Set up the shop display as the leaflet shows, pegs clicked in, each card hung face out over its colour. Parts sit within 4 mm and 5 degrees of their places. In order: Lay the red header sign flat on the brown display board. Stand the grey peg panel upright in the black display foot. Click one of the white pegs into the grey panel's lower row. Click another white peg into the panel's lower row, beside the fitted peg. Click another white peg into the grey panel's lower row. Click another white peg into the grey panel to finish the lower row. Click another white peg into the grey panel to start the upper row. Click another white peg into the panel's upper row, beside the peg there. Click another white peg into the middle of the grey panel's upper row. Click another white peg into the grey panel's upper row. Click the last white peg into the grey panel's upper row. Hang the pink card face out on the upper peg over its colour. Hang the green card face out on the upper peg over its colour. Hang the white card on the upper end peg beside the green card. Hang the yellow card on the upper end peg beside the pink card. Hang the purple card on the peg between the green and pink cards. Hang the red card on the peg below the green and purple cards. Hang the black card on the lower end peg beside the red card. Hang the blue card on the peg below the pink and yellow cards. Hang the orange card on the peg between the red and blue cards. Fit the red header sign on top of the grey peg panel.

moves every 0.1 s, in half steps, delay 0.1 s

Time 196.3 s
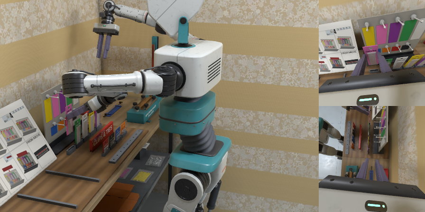C520 R424615751484591462408500539026e505573758 L402654656418551525529500596041e428596574

L500456561498500494500e492472555
L494508575498500494500e487500581
L482528558e491514559
L474520531e498508521
L482510510e499508503
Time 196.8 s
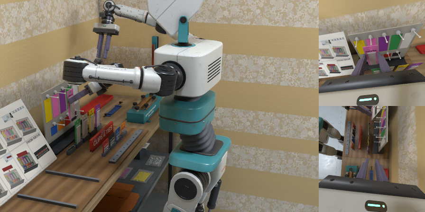C520 R424616751484591462408500539026e505573759 L401645671420554524529501596041e426589587

L494502502500500500500e499502496
hold
L500502500
hold
L494500500
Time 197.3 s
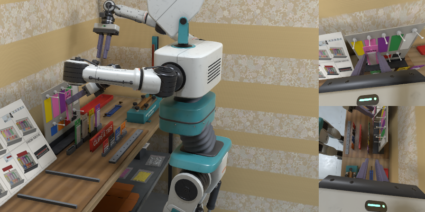C520 R424615751484591462408500539026e505573758 L399646672420554524529500596041e426590588

L490502503
L485502505503500501500
L479500506
L477500507500500500500
L477500507
